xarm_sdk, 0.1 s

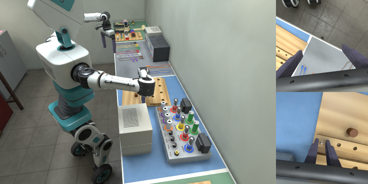R 415 -291 41, 1 0 -100, 61 79 0, 22. L 480 177 283, 0 0 -100, 0 100 0, 128. Base. Camera -259 -953 916, 52 56 -64, 72 -69 -1
right.set_servo_cartesian([414.8, -290.6, 41.0, 179.8, 0.3, 142.6])
right.set_gripper_position(146)
left.set_servo_cartesian([479.6, 177.0, 282.6, -180.0, 0.1, -180.0])
left.set_gripper_position(850)
base.move(0.0, 0.0, 0.0)

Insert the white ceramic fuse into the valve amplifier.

right.set_servo_cartesian([414.7, -290.7, 41.2, 179.8, 0.3, 142.6])
right.set_gripper_position(0)
